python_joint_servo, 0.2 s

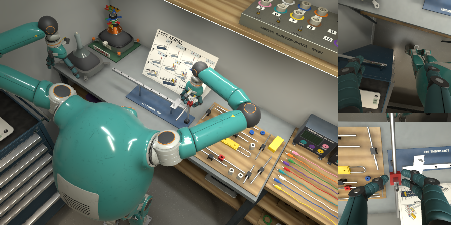R joints 96 68 -74 111 100 -84 -17, 443 -181 180, 0 6 -100, 15 99 6, 27, tips 0 -22 145, 12 22 146, -12 22 146. L joints 94 130 -51 135 -50 100 -55, 215 377 333, 0 0 -100, 0 -100 0, 126, tips 0 75 145, 12 -74 147, -12 -74 147. Torso joints 465. Base. Camera -404 -403 1186, 58 23 -78, 43 -90 6
right.servo_j([1.683, 1.193, -1.294, 1.938, 1.737, -1.458, -0.305])
right.gripper.move(0.027)
right.move_thumb(0.000, -0.022, 0.145)
right.move_index(0.012, 0.022, 0.146)
right.move_middle(-0.012, 0.022, 0.146)
left.servo_j([1.634, 2.274, -0.884, 2.360, -0.870, 1.740, -0.960])
left.gripper.move(0.126)
left.move_thumb(0.000, 0.075, 0.145)
left.move_index(0.012, -0.074, 0.147)
left.move_middle(-0.012, -0.074, 0.147)
torso.move(0.465)
base.move(0.000, 0.000, 0.000)

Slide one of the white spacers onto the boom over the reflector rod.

right.servo_j([1.724, 1.200, -1.283, 1.926, 1.776, -1.489, -0.310])
right.gripper.move(0.029)
right.move_thumb(0.000, -0.023, 0.145)
right.move_index(0.012, 0.023, 0.146)
right.move_middle(-0.012, 0.023, 0.146)
left.servo_j([1.634, 2.275, -0.884, 2.360, -0.870, 1.740, -0.961])
